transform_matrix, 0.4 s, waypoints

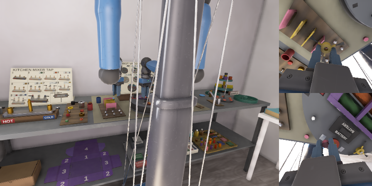R 321 -62 129, 1 -1 -100, 37 -93 1, 18. L 399 123 129, 0 0 -100, -81 -58 0, 25. Base. Camera -579 306 422, 90 -33 -28, -33 -94 4
right matrix: 0.928 0.373 0.006 0.321 0.373 -0.928 -0.005 -0.062 0.004 0.007 -1.000 0.129; gripper: 0.018
left matrix: 0.580 -0.814 0.001 0.399 -0.814 -0.580 0.004 0.123 -0.003 -0.003 -1.000 0.129; gripper: 0.025
base: 0.000 0.000 0.000

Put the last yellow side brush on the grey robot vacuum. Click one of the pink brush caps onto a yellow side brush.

right matrix: 0.928 0.373 0.006 0.321 0.373 -0.928 -0.006 -0.061 0.003 0.008 -1.000 0.130; gripper: 0.008
left matrix: 0.580 -0.814 0.001 0.399 -0.814 -0.580 0.003 0.124 -0.002 -0.002 -1.000 0.129; gripper: 0.021
base: -0.018 -0.070 0.000
